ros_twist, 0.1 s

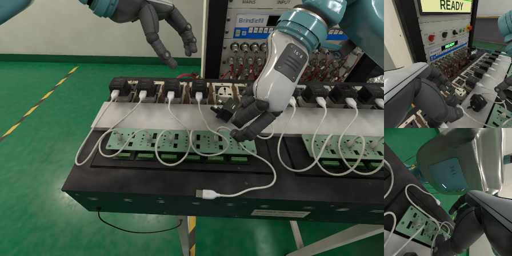R 446 -65 90, 16 44 -88, -96 29 -3, 35, tips 16 13 112, 16 81 115, 6 44 74. L 565 39 145, -30 -55 -78, -88 47 0, 51, tips 15 -14 124, 21 -79 126, 4 -80 125. Camera 214 3 325, 66 3 -75, 4 -100 0

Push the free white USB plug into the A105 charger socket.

right_twist: {linear: {x: -0.134, y: 0.072, z: -0.008}, angular: {x: 0.08, y: -0.12, z: 0.48}}
right_gripper: {position: 0.021}
right_thumb: {thumb_x: 0.000, thumb_y: 0.041, thumb_z: 0.001}
right_index: {index_x: 0.002, index_y: -0.041, index_z: 0.002}
right_middle: {middle_x: 0.000, middle_y: 0.000, middle_z: 0.000}
left_twist: {linear: {x: -0.017, y: -0.093, z: -0.047}, angular: {x: -0.04, y: 0.00, z: 0.00}}
left_gripper: {position: 0.050}
left_thumb: {thumb_x: 0.000, thumb_y: 0.000, thumb_z: 0.000}
left_index: {index_x: 0.000, index_y: 0.000, index_z: 0.000}
left_middle: {middle_x: 0.000, middle_y: 0.000, middle_z: 0.000}
